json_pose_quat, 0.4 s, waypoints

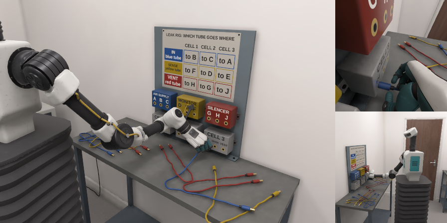R 517 -561 47, 47 -17 -87, -37 -93 -2, 10, tips 18 29 107, 18 65 108, 7 43 75, -10 40 68, -21 39 60. Base. Camera -532 -795 636, 87 35 -36, 38 -93 1
{"arm": {"position": [0.517, -0.561, 0.047], "rotation": [0.038, 0.948, -0.186, 0.256], "gripper": 0.010, "thumb": [0.018, 0.029, 0.107], "index": [0.018, 0.065, 0.108], "middle": [0.007, 0.043, 0.075], "ring": [-0.010, 0.040, 0.068], "little": [-0.021, 0.039, 0.060]}, "base": [0.000, 0.000, 0.000]}

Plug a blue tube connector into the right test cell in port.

{"arm": {"position": [0.508, -0.562, 0.073], "rotation": [0.032, 0.954, -0.160, 0.252], "gripper": 0.011, "thumb": [0.018, 0.029, 0.106], "ring": [-0.010, 0.040, 0.066]}}
